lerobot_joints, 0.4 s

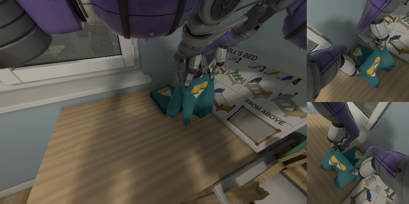R joints 145 69 -89 100 106 -81 0, 503 -284 1003, -17 -4 -98, 80 57 -16, 1, tips 20 33 125, 22 50 126, 6 49 125, -12 47 121. L joints 149 -6 -90 81 87 -85 85, 477 -188 1001, -16 -5 -99, -98 8 16, 2, tips 11 -34 125, 22 -50 126, 4 -52 126, -13 -47 122. Torso joints 299. Base. Head -12 42. Camera 201 -17 1186, 72 -15 -67, -20 -98 0
{"right_j1.pos": 145.3, "right_j2.pos": 68.9, "right_j3.pos": -89.4, "right_j4.pos": 100.2, "right_j5.pos": 105.5, "right_j6.pos": -80.6, "right_j7.pos": -0.3, "right_grip.pos": 1, "right_thumb_x.pos": 19.7, "right_thumb_y.pos": 33.4, "right_thumb_z.pos": 125.1, "right_index_x.pos": 21.6, "right_index_y.pos": 50.1, "right_index_z.pos": 125.6, "right_middle_x.pos": 6.3, "right_middle_y.pos": 49.2, "right_middle_z.pos": 125.1, "right_ring_x.pos": -12.4, "right_ring_y.pos": 47.4, "right_ring_z.pos": 121.4, "left_j1.pos": 148.9, "left_j2.pos": -6.0, "left_j3.pos": -90.1, "left_j4.pos": 81.1, "left_j5.pos": 87.0, "left_j6.pos": -84.8, "left_j7.pos": 85.0, "left_grip.pos": 2, "left_thumb_x.pos": 11.4, "left_thumb_y.pos": -34.5, "left_thumb_z.pos": 124.8, "left_index_x.pos": 21.8, "left_index_y.pos": -50.2, "left_index_z.pos": 125.7, "left_middle_x.pos": 3.6, "left_middle_y.pos": -52.1, "left_middle_z.pos": 126.5, "left_ring_x.pos": -12.8, "left_ring_y.pos": -47.1, "left_ring_z.pos": 121.5, "t1.pos": 298.7, "forward.pos": 0.0, "left.pos": 0.0, "turn_left.pos": 0.0, "pan.pos": -11.5, "tilt.pos": 42.4}

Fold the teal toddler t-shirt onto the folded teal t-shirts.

{"right_j1.pos": 144.4, "right_j2.pos": 67.5, "right_j3.pos": -89.2, "right_j4.pos": 96.5, "right_j5.pos": 107.0, "right_j6.pos": -81.7, "right_j7.pos": -5.6, "right_grip.pos": 0, "right_thumb_x.pos": 20.4, "right_thumb_y.pos": 73.3, "right_thumb_z.pos": 105.1, "right_index_x.pos": 18.1, "right_index_y.pos": 26.6, "right_index_z.pos": 113.7, "right_middle_x.pos": 5.1, "right_middle_y.pos": 38.6, "right_middle_z.pos": 119.6, "right_ring_x.pos": -12.4, "right_ring_y.pos": 47.2, "right_ring_z.pos": 121.3, "left_j1.pos": 148.9, "left_j2.pos": -8.3, "left_j3.pos": -90.3, "left_j4.pos": 77.8, "left_j5.pos": 87.5, "left_j6.pos": -86.0, "left_j7.pos": 87.2, "left_grip.pos": 0, "left_thumb_x.pos": 20.2, "left_thumb_y.pos": -73.5, "left_thumb_z.pos": 105.3, "left_index_x.pos": 18.1, "left_index_y.pos": -27.1, "left_index_z.pos": 113.7, "left_middle_x.pos": 5.4, "left_middle_y.pos": -38.6, "left_middle_z.pos": 119.3, "left_ring_x.pos": -12.6, "left_ring_y.pos": -46.6, "left_ring_z.pos": 121.3, "t1.pos": 299.1, "forward.pos": -0.3, "left.pos": 0.2, "turn_left.pos": 0.0, "pan.pos": -11.6, "tilt.pos": 42.4}
